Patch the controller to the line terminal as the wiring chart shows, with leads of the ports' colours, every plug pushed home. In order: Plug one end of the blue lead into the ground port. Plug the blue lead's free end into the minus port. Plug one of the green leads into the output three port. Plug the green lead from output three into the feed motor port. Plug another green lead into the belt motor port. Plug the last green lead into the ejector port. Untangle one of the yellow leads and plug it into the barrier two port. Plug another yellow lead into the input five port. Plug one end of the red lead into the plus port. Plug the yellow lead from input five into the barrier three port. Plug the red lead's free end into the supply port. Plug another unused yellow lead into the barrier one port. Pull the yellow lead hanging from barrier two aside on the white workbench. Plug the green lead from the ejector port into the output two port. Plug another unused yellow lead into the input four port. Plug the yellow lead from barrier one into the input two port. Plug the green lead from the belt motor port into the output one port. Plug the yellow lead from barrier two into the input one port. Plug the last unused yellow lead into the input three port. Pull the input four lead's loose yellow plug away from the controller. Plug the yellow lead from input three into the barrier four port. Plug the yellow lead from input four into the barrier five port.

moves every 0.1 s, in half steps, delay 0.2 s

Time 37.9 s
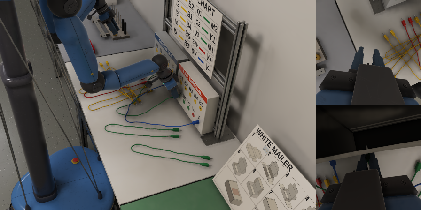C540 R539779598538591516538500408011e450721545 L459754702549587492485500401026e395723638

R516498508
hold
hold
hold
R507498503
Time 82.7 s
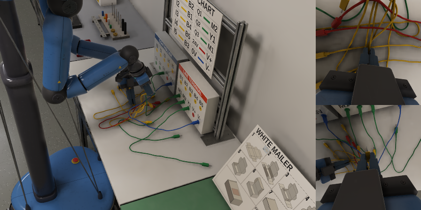C540 R507752569537592515538500407011e416721526 L487793596523581446408500462005e397723634

L472498531500502500500
L465500537
L462500539
L458500542500502500500
L458500542
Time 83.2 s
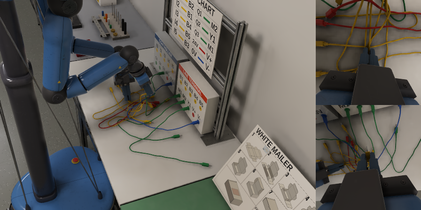C540 R507752569537592515538500407011e416721526 L480792603522581445407500463005e390723635

L461500541
L461500541
L459502540502502501500
L462500538
L466500535500502500500
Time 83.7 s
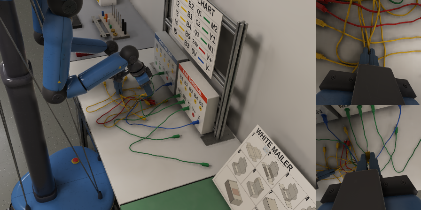C540 R507752569537592515538500407011e416721526 L468792615522581445407500463005e380723632

L470500532
L473502525
L481500517
L490500511
hold
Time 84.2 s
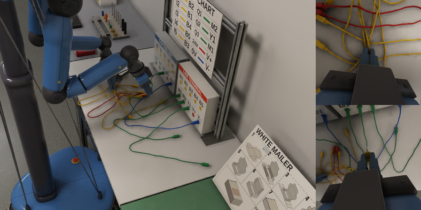C540 R507752569537592515538500407011e416721526 L459792624521581445406500465005e376722628

hold
hold
hold
hold
hold
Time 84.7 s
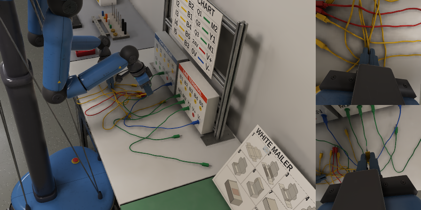C540 R507752569537592515538500407011e416721526 L458792626521581445406500465005e376721627

hold
hold
R521502512
R545506526
R567512536
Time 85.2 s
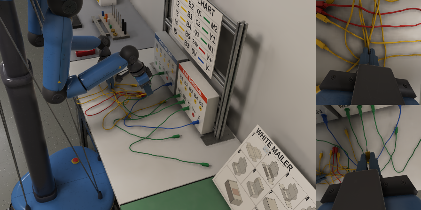C540 R507752569537592515538500407011e416721526 L458792626521581445406500465005e376721627

R583516544
R589518546
R586518543
R569516532
R550512521
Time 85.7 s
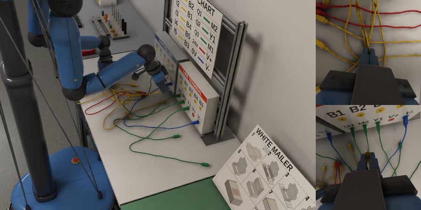C540 R526756579536592515538500407011e436723536 L458792626521581445406500465005e376721627

R524506509
hold
R500498500
hold
hold
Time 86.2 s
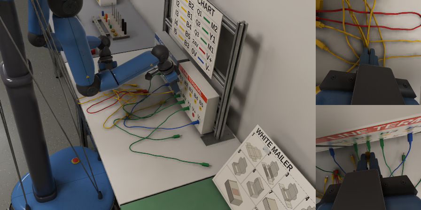C540 R537759584537592515538500407011e446722541 L458792626521581445406500465005e376721627

hold
hold
R502498501
R507496503501498498500
R510496502
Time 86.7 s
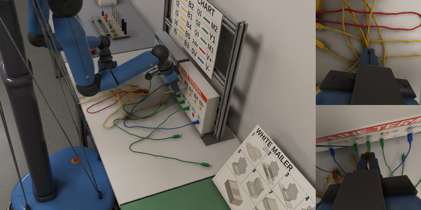C540 R537759584537592515538500407011e446722541 L458792626521581445406500465005e376721627

R512498503
R511500505
R509500504
R509500504
R512498503
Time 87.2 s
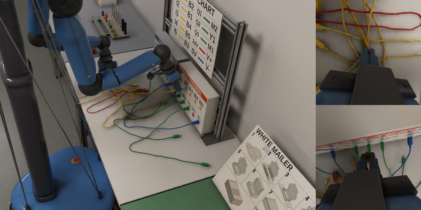C540 R540759585537592516538500408011e448722542 L458792626521581445406500465005e376721627

R512498503
R511498505
R511498505
R513498506
R514498507
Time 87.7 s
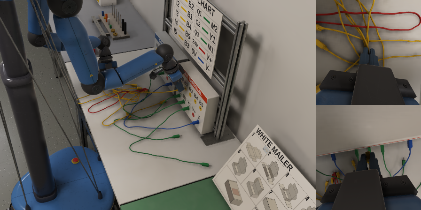C540 R542759586537592515538500408011e451722543 L458792625521581445406500465005e376721627

R514498507
R516498508
R520498509
R520498509
hold
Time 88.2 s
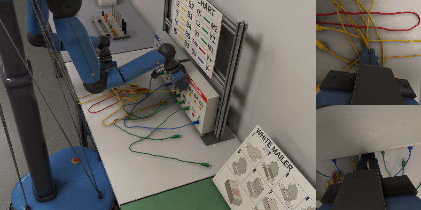C540 R544759587536592515538500408011e453721544 L458792625521581445406500465005e376721627

hold
R505498503
R497498501
R496498500
hold
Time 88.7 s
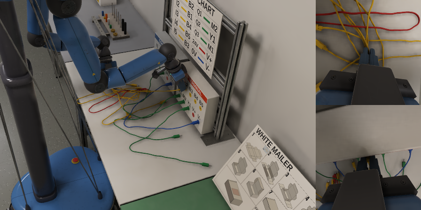C540 R545759587536592515538500408011e453721544 L458792625521581445406500465005e376722627

hold
hold
hold
hold
hold
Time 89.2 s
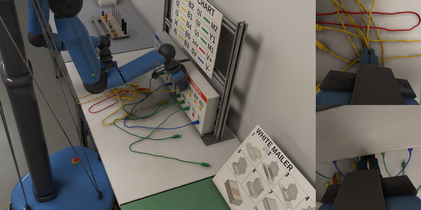C540 R545759587537591516538500408011e452721544 L458792626521581445406500465005e376721627

hold
R497498501500500500515
hold
hold
hold
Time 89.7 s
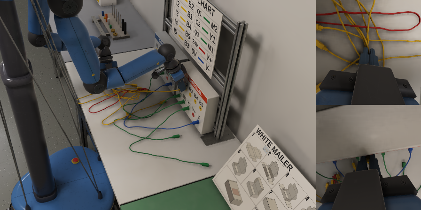C540 R545759587538591515538500407011e452721544 L458792626521581445406500465005e376721627

R498500499
hold
R489492499499498502500
R471476504499496502500
R448474517498492504500
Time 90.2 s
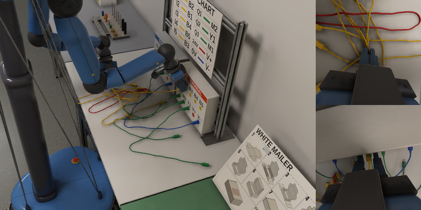C540 R544759587537592516538500408026e452721544 L458792626521581445406500465005e376721627

R422488539497486507500
R410508555495482511500
R412524560493480510500
R417536563493480510500
R421544565495480511500
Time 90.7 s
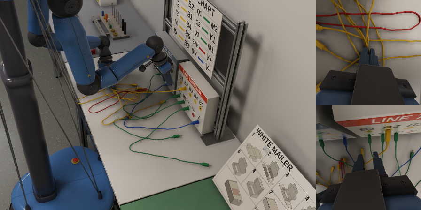C540 R526756596530594516549500413026e446722543 L458792625521581445406500465005e376721627

R424550564495480511500
R427554561493480510500
R440554553494484508500
R458548538497488505500
R477532520
